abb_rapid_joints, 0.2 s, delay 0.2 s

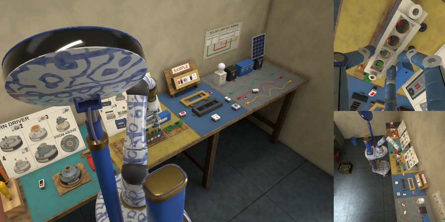R joints 38 31 -3 94 0 57 -41, 426 -315 153, -4 1 -100, 100 0 -4, 34, tips 0 -34 147, 16 13 144, -15 13 143. Torso joints 531. Base. Camera -565 278 1138, 64 -45 -62, -58 -82 0
MoveAbsJ [38.3,31.1,-2.6,93.5,0.4,57.4,-41.0], vmax, fine, tool0;
g_MoveTo 33.7;
Set_thumb [0.0,-33.9,146.7];
Set_index [16.2,13.1,144.1];
Set_middle [-15.0,13.0,143.4];
Set_torso [530.7];
Set_base [0.0,0.0,0.0];

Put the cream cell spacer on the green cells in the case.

MoveAbsJ [38.5,33.5,-2.6,94.9,0.4,53.6,-41.1], vmax, fine, tool0;
g_MoveTo 18.9;
Set_thumb [0.0,-20.3,142.6];
Set_index [10.7,5.9,140.8];
Set_middle [-11.7,5.2,140.7];
Set_base [0.1,0.2,0.0];
